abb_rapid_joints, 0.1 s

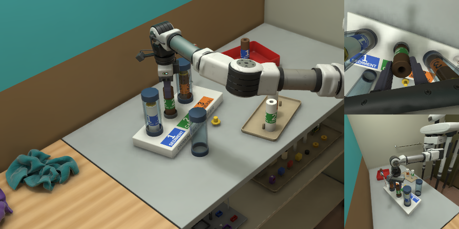R joints -58 100 93 69 80 90 -57, 820 246 993, 1 0 -100, 71 -70 1, 34. Torso joints 667. Base. Camera -278 1194 1949, 61 -53 -59, -70 -71 -8
MoveAbsJ [-57.9,99.8,93.0,69.4,79.9,90.1,-56.8], vmax, fine, tool0;
g_MoveTo 34.3;
Set_torso [666.5];
Set_base [0.0,0.0,0.0];

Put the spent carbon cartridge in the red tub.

MoveAbsJ [-58.0,99.4,91.9,69.2,80.4,91.0,-34.7], vmax, fine, tool0;
g_MoveTo 0.1;
Set_base [-0.2,0.0,0.0];
